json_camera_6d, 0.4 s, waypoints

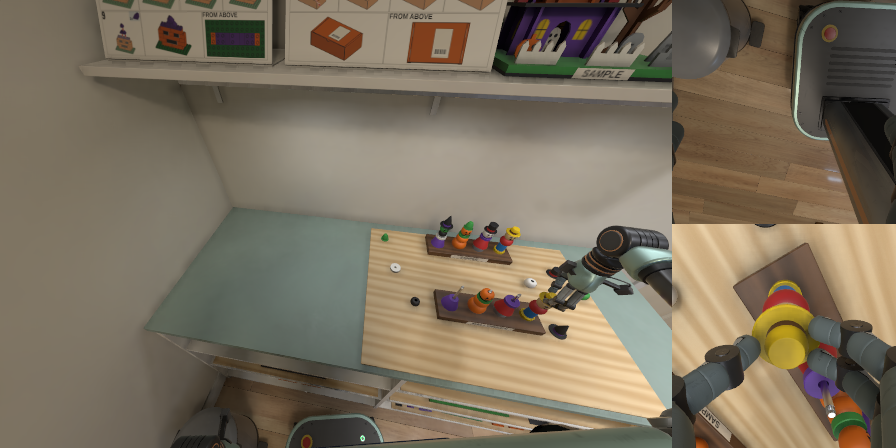R 623 206 641, 0 70 71, -58 58 -58, 30, tips 0 -24 146, 12 23 147, -12 23 146. L -253 583 560, 0 70 71, 100 -3 3, 126, tips 0 75 145, 12 -74 147, -12 -74 147. Base. Camera 1569, 0 -70 -71
{"right": {"position": [0.623, 0.206, 0.641], "rotation": [0.817, 0.411, -0.404, -0.576, 0.580, -0.576], "gripper": 0.030, "thumb": [0.000, -0.024, 0.146], "index": [0.012, 0.023, 0.147], "middle": [-0.012, 0.023, 0.146]}, "left": {"position": [-0.253, 0.583, 0.560], "rotation": [-0.044, -0.711, 0.702, 0.999, -0.031, 0.032], "gripper": 0.126, "thumb": [0.000, 0.075, 0.145], "index": [0.012, -0.074, 0.147], "middle": [-0.012, -0.074, 0.147]}, "base": [0.000, 0.000, 0.000]}

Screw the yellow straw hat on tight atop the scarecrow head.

{"right": {"position": [0.623, 0.206, 0.641], "rotation": [0.893, 0.321, -0.315, -0.449, 0.634, -0.630], "gripper": 0.027, "thumb": [0.000, -0.022, 0.146], "index": [0.012, 0.021, 0.147], "middle": [-0.012, 0.022, 0.146]}, "left": {"position": [-0.253, 0.583, 0.560], "rotation": [-0.044, -0.711, 0.701, 0.999, -0.031, 0.031], "gripper": 0.126, "thumb": [0.000, 0.075, 0.145], "index": [0.012, -0.074, 0.147], "middle": [-0.012, -0.074, 0.147]}, "base": [0.000, 0.000, 0.000]}
